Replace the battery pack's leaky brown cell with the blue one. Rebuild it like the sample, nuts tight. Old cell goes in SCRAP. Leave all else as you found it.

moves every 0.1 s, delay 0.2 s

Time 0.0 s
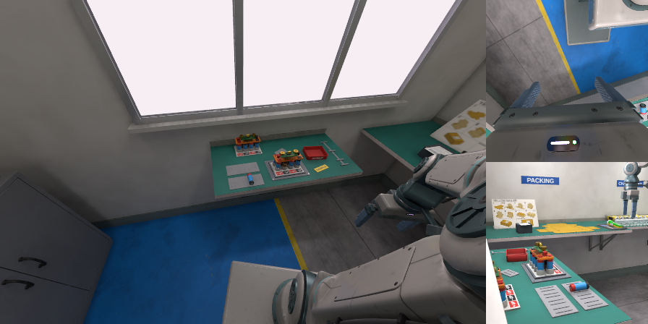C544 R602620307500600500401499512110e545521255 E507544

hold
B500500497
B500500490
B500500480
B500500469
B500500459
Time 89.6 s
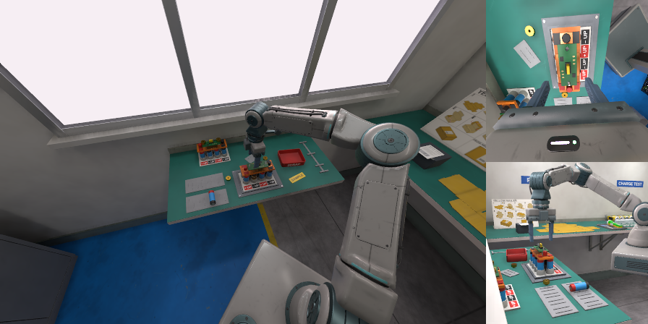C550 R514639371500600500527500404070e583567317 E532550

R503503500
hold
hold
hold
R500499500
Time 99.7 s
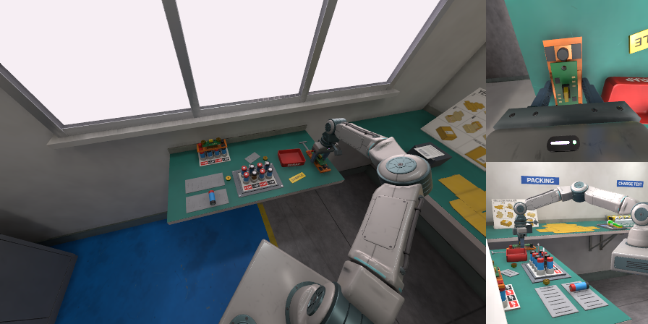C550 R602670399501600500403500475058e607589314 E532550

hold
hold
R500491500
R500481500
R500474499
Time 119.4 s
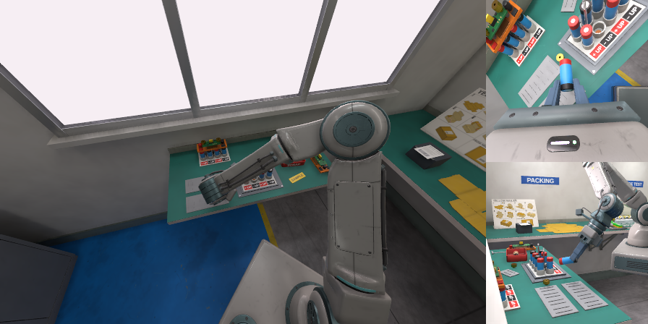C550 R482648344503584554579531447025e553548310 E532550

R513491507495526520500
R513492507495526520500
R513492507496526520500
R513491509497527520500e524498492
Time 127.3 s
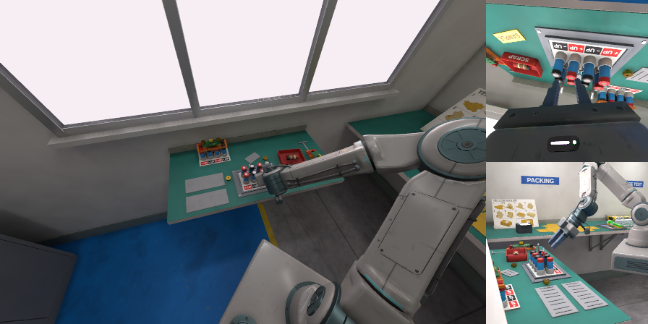C550 R531646362511573567411537474035e588547298 E532550

R555500520481514482500e493504509
R554501519478516488500e502512513
R552503519476516496500e512520515
R550504519476515502500e519526516
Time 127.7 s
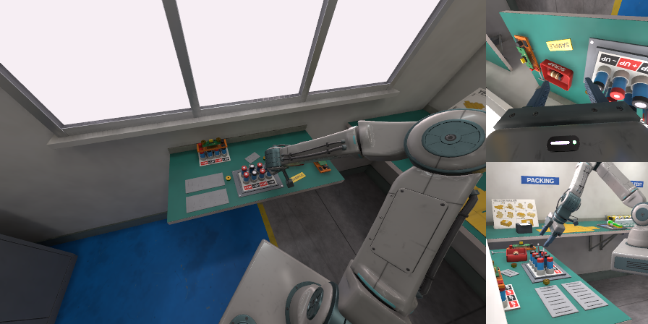C550 R553645371542580542419554478070e585548300 E532550

R548505520479514509500e525530514
R545505522482511513500e527532512
R545506524487508516500e529534508
R544507525492505518500e529535506
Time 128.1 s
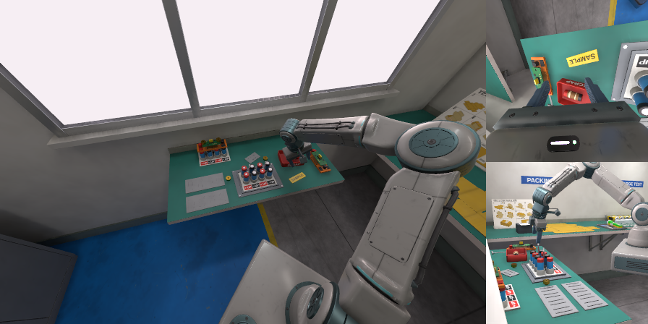C550 R572647379538592507410539479070e594560306 E532550

R544508526496502518500e528535503
R543509527500499516500e524534504
R540512527502497513500e519535505
R537514525502496511500
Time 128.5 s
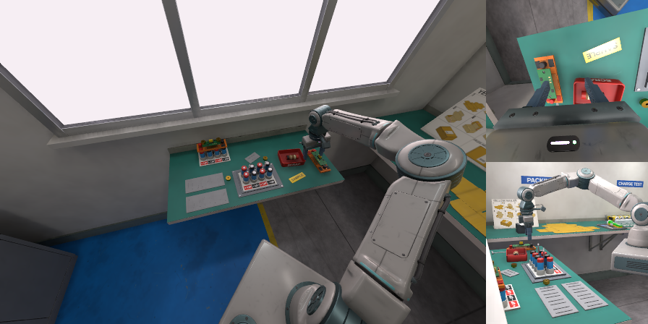C550 R590650390514599497403513480070e605574308 E532550

R527516518502496508500
R517516511502497505500
R508510505502498502500
hold
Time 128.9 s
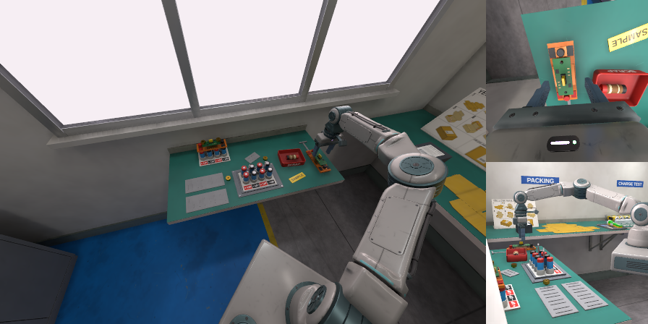C550 R602657398501600499403500475070e609586311 E532550

hold
R499499500500500500500
R500500500
hold
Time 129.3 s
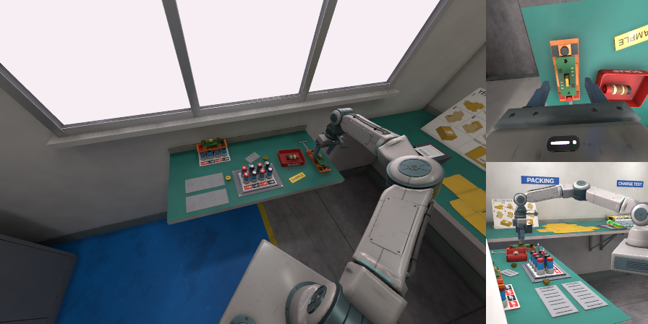C550 R602658399500600500403500475070e609587311 E532550

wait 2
R500509500
R500518500
R500523500
R500520500
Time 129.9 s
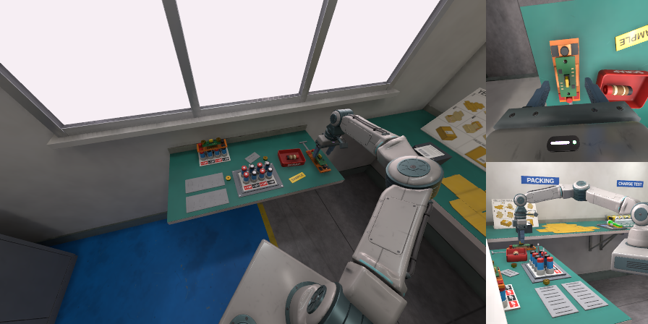C550 R602661399500600500403500475070e610588311 E532550

R500518500
R500517499
R500511500
hold
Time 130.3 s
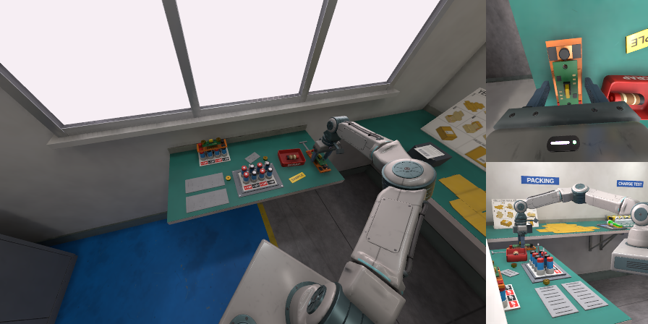C550 R602669399500600500403500475070e610592312 E532550

hold
R500499500500500500482
hold
hold
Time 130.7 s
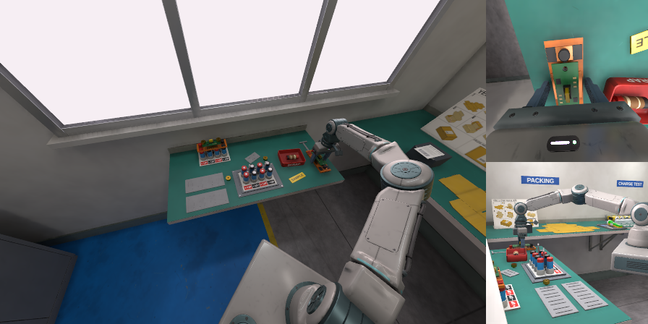C550 R602670399500600500403500475058e610592312 E532550

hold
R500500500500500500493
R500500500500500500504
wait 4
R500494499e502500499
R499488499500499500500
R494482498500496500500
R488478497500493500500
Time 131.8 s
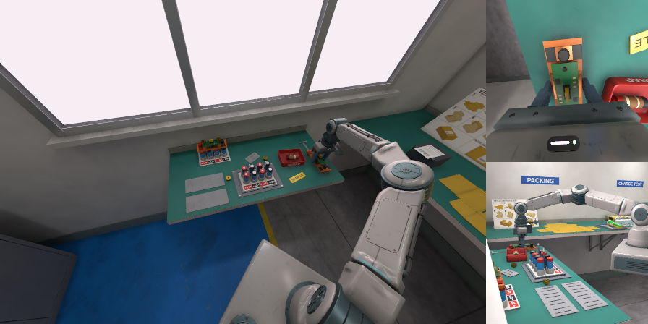C550 R602668398500600500403500474058e610592312 E532550

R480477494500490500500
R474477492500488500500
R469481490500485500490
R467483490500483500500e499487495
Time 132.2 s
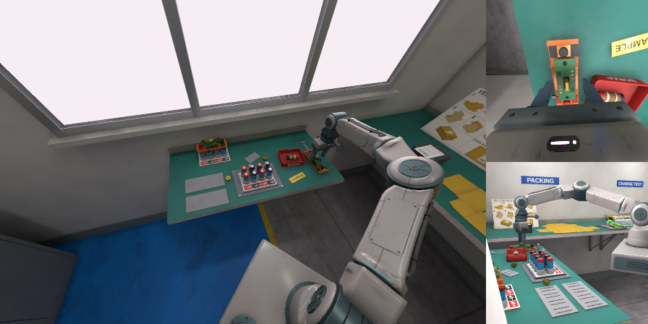C550 R595659396500600500408500462052e610585310 E532550

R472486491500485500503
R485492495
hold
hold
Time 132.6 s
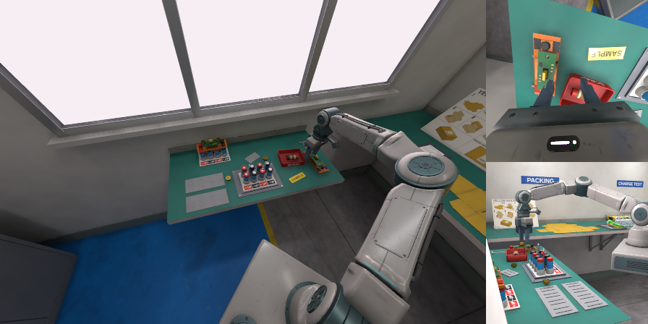C550 R584654393501600500417501445052e609581309 E532550

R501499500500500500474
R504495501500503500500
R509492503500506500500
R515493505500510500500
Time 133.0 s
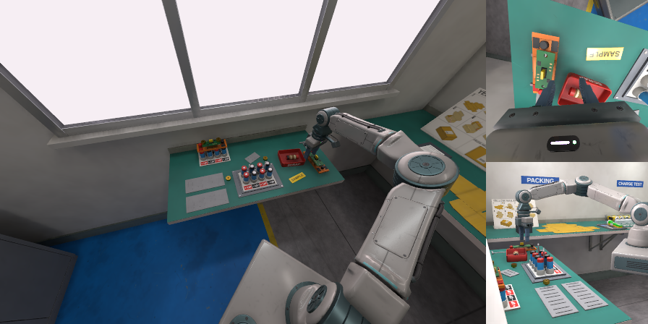C550 R585653393501600500416501446026e609580309 E532550

R519497507500512500500
R520501507500512500500
R519505507500512500500
R515508505500510500500
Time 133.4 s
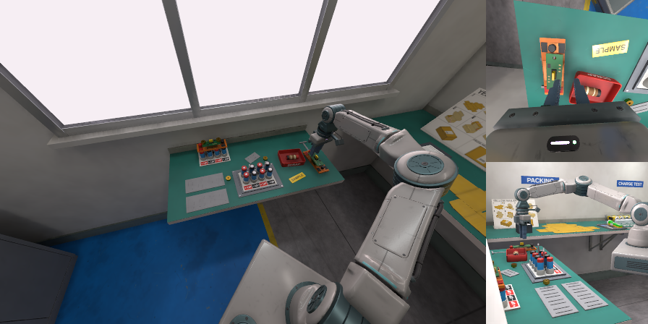C550 R592652395500600500409500460026e608581309 E532550

R510510503500507500500
R504507502
R501502501500501500500
hold
